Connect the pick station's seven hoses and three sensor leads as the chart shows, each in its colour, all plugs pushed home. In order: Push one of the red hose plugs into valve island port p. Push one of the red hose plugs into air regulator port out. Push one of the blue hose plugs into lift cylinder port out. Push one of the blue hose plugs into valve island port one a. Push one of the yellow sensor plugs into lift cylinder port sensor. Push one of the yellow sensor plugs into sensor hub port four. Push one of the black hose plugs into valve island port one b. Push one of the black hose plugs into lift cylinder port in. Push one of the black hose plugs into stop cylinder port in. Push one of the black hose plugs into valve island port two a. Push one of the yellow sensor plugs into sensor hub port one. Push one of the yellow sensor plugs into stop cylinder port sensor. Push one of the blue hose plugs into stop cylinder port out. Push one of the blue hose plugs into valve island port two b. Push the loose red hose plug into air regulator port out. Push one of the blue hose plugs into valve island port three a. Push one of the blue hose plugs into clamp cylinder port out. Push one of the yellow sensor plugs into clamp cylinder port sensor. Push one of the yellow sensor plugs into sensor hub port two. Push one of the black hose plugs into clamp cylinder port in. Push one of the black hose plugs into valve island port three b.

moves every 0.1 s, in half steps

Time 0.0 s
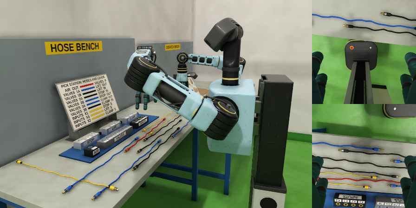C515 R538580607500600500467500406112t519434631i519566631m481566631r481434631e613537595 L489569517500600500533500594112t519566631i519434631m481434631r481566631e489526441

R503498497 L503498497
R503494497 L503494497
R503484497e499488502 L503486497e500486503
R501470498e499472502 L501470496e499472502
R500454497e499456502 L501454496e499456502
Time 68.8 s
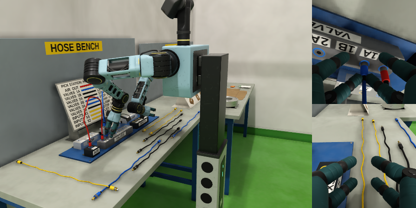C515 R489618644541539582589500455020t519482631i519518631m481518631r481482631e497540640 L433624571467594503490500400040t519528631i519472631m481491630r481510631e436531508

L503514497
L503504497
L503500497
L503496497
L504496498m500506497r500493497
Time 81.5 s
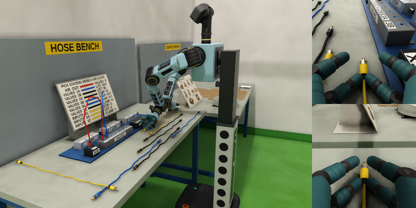C515 R538637746540539583590500457017t519481632i519514631m481511631r481490631e547554734 L481637628451539422415500553041t519529631i519472631m481491631r481509631e495554628

Ri500510500m500486495r500514495
Ri500511500m500485494r500515494
Ri500509500m500484493r500516493
Rm500483492r500517492
hold
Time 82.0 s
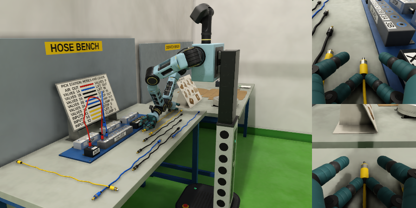C515 R538637746540539583590500457040t519471631i519527631m481510631r481491631e547554734 L481637628451539422415500553041t519529631i519472631m481491631r481509631e495554628

hold
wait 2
R505494504488500505500 L500494497511500493500
R505486507474500512500 L498486493526500485500
R507478511458500520500e531438595 L496478489542498475500e446440414
R508472512447500524500e554432614 L495472488551496469500e444434382
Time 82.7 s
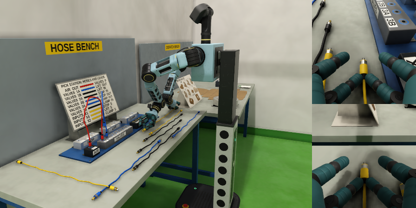C515 R538635747536555576590500457040t519471631i519528631m481510631r481491631e549548741 L480635627456555429415500553041t519529631i519472631m481491631r481509631e490548622

R510470510442502527500e583438625 L496470486556492466500e456442355
R510466510439502530500e601442619 L496466486559490466500e474446346
R505458509439502530500 L496460489561488467500
R505450507439502530500 L496450492561488467500
R503446500437502529500 L501446498562490468500
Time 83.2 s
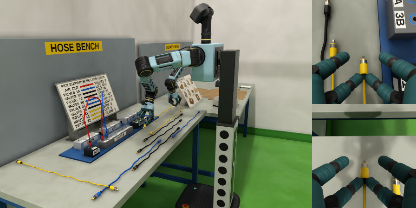C515 R539628748520588542590500457040t519471631i519528631m481510631r481491631e569535766 L480628625479589459411500546041t519529631i519472631m481491631r481509631e484535590

R499448492437502529500 L505448504562492468500
R494454485439500530500 L508454512563494471500
R491462480442500530500 L510464519560496471500
R489472478450500526500 L511474522552498475500
R491484482461500519500 L508484519541500482500
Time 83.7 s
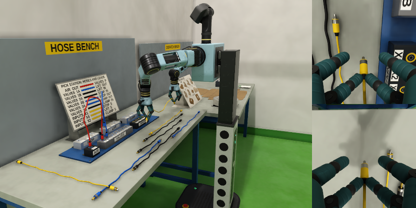C515 R537620744501600502590500456040t519471631i519528631m481510631r481491631e595529775 L482620630500600500410500543041t519529631i519472631m481491631r481509631e493529564

R495492488475500511500 L505492512525500489500
L502498504512500495500
R500498497 L502500501
R501498498499500502500
hold
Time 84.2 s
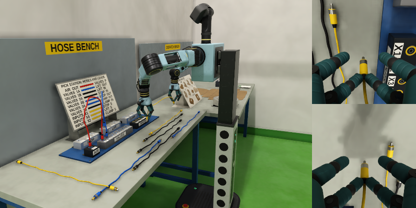C515 R537619743497600494590500456040t519471631i519528631m481510631r481491631e599529775 L482619631504600507410500543041t519529631i519472631m481491631r481509631e496529561

hold
hold
hold
L501500498
hold
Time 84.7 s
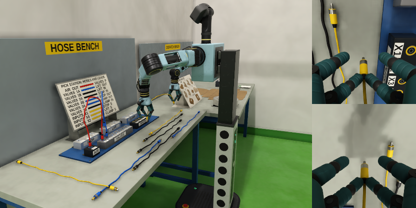C515 R537619743497600494590500456040t519471631i519528631m481510631r481491631e599529775 L482619631504600507410500543041t519529631i519472631m481491631r481509631e496529561

L503500497
hold
hold
hold
hold
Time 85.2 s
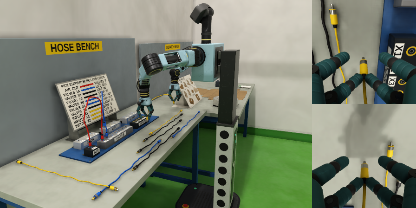C515 R537619742497600494590500456040t519471631i519528631m481510631r481491631e599529775 L483619631504600507410500543041t519529631i519472631m481491631r481509631e496529560

hold
hold
hold
hold
hold
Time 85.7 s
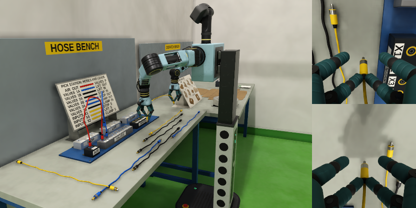C515 R537619742497600494590500456040t519471631i519528631m481510631r481491631e599529775 L482619631504600507410500543041t519529631i519472631m481491631r481509631e496529560

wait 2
B499504500
B498513500
B496527500
B495540500
B493550499
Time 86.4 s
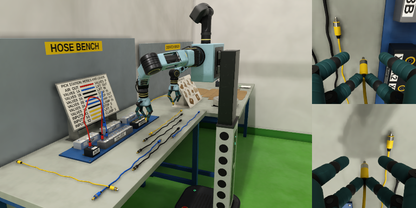C515 R534620734497600494590500456040t519471631i519528631m481510631r481491631e596529766 L480619623503600507410500544041t519529631i519472631m481491631r481509631e493529551

R498496490 B492556499
B491560499
B491559500
B492555500
B493547500
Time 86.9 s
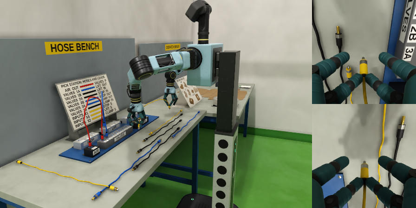C515 R525619705497600495590500456040t519471631i519528631m481510631r481491631e588529738 L470620593504600508410500544041t519529631i519472631m481491631r481509631e484529523

B495537499
B497524500
hold
hold
hold
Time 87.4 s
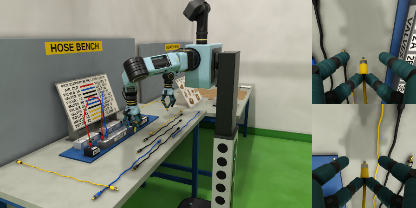C515 R521619694497600495590500456040t519471631i519528631m481510631r481491631e584529727 L467620583504600508410500544041t519529631i519472631m481491631r481509631e480529513

hold
hold
hold
hold
hold
